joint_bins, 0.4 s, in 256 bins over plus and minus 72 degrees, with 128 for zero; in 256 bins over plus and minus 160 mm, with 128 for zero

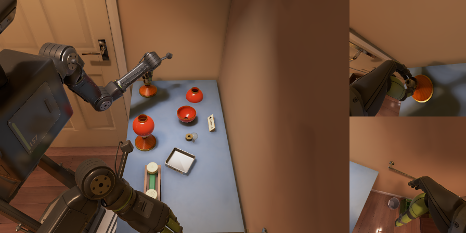R joints 77 41 -58 115 -125 99 -120, 498 -155 388, 0 0 -100, 100 0 0, 96, tips 15 -12 123, 21 106 124, 4 106 125, -13 107 122, -28 104 102. L joints 2 20 55 92 -29 -102 76, 157 653 96, -1 1 -100, 77 -64 -2, 26, tips 15 -26 124, 24 -67 125, 6 -68 125, -10 -40 66, -21 -39 60. Torso joints 437. Base. Camera 609 -373 1054, -18 63 -75, 96 29 1

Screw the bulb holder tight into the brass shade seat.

128 128 128 128 128 128 128 255 128 128 128 128 128 128 128 128 128 128 128 128 128 128 128 116 125 128 139 142 140 108 32 128 124 128 128 134 128 128 134 128 128 127 129 128 128 128 128 128 128 128
